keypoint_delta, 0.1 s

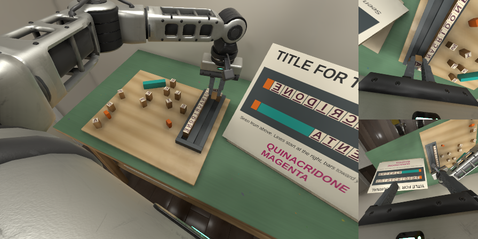R 166 33 250, 0 100 0, -85 0 52, 110. L 119 399 414, 0 100 -1, -97 0 24, 17. Base. Head 32 53. Camera 496, 0 80 60, 100 0 0

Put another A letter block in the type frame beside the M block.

R500500500 L514506506509500506492500499 E500500
